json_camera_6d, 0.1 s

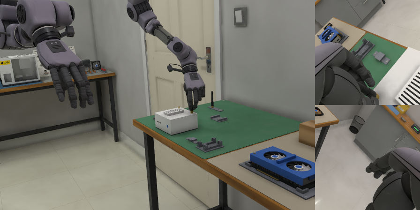R -198 -18 777, 7 96 26, 68 15 -72, 96, tips 15 -12 123, 26 105 124, 5 106 125, -16 106 122, -40 102 103. L 140 3 1382, 5 96 27, -17 -26 95, 16, tips 15 -31 125, 22 -62 125, 5 -62 125, -11 -40 66, -27 -38 60. Base. Camera 475, -7 -96 -26
{"right": {"position": [-0.198, -0.018, 0.777], "rotation": [0.733, -0.228, 0.641, 0.677, 0.149, -0.721], "gripper": 0.096, "thumb": [0.015, -0.012, 0.123], "index": [0.026, 0.105, 0.124], "middle": [0.005, 0.106, 0.125], "ring": [-0.016, 0.106, 0.122], "little": [-0.040, 0.102, 0.103]}, "left": {"position": [0.140, 0.003, 1.382], "rotation": [-0.984, 0.089, -0.151, -0.170, -0.258, 0.951], "gripper": 0.016, "thumb": [0.015, -0.031, 0.125], "index": [0.022, -0.062, 0.125], "middle": [0.005, -0.062, 0.125], "ring": [-0.011, -0.040, 0.066], "little": [-0.027, -0.038, 0.060]}, "base": [0.000, 0.000, 0.000]}

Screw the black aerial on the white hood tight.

{"right": {"position": [-0.198, -0.018, 0.777], "rotation": [0.733, -0.227, 0.641, 0.676, 0.148, -0.721], "gripper": 0.096, "thumb": [0.015, -0.012, 0.123], "index": [0.026, 0.105, 0.124], "middle": [0.005, 0.106, 0.125], "ring": [-0.016, 0.106, 0.122], "little": [-0.040, 0.102, 0.103]}, "left": {"position": [0.140, 0.003, 1.381], "rotation": [-0.873, 0.178, -0.453, -0.483, -0.201, 0.852], "gripper": 0.016, "thumb": [0.015, -0.032, 0.125], "index": [0.021, -0.062, 0.125], "middle": [0.005, -0.062, 0.125], "ring": [-0.011, -0.040, 0.066], "little": [-0.027, -0.038, 0.059]}, "base": [0.000, 0.000, 0.000]}
